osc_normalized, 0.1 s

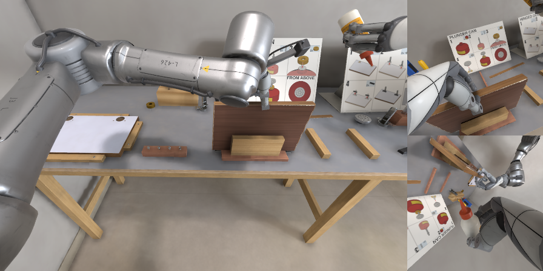R 719 -327 349, 91 40 -9, -41 88 -25, 36, tips 14 25 134, 25 77 135, 6 78 135, -11 72 131. L 601 -101 195, 8 -38 -92, -99 -13 -3, 4, tips 17 -35 122, 19 -64 123, 7 -48 73, -11 -45 65. Base. Camera 140 9 453, 75 10 -65, 13 -99 0

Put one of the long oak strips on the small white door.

[0.000, 0.000, 0.000, 0.000, 0.000, 0.000, 0.58, 0.000, 0.000, 0.000, 0.000, 0.000, 0.000, 0.000, 0.000, 0.000, 0.000, 0.000, 0.000, 0.000, 0.000, 0.009, 0.000, 0.000, 0.000, 0.89, 0.000, 0.000, 0.000, 0.000, 0.000, 0.000, 0.000, 0.000, 0.000, 0.000, 0.000, 0.000, 0.000, 0.000, 0.000]
